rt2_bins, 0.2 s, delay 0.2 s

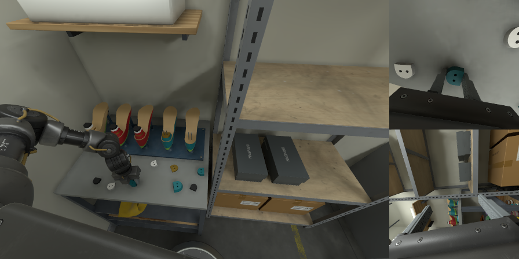R 75 -215 -26, 99 9 10, 11 -11 -99, 110. L 370 399 13, 0 0 -100, 30 -95 0, 37. Base. Camera 127 18 748, 67 16 -73, 23 -97 0

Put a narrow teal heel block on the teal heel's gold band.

0 128 128 128 128 128 128 0 129 127 171 128 128 133 177 128 128 128
